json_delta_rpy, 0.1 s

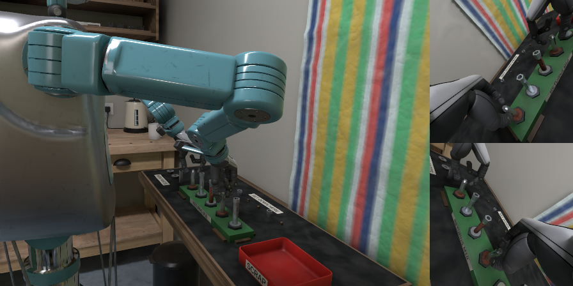R 433 -65 93, 1 0 -100, 89 46 0, 14, tips 15 26 124, 15 67 125, 6 44 74. L 432 160 99, 0 0 -100, -95 31 0, 13, tips 15 -27 124, 15 -67 125, 6 -43 74. Base. Camera 37 -815 422, 43 88 -21, 90 -43 4

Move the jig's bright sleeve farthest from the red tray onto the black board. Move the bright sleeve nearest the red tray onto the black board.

{"right": {"grip": 0.14}, "left": {"position": {"x": 0.0, "y": -0.1, "z": -2.3}}}
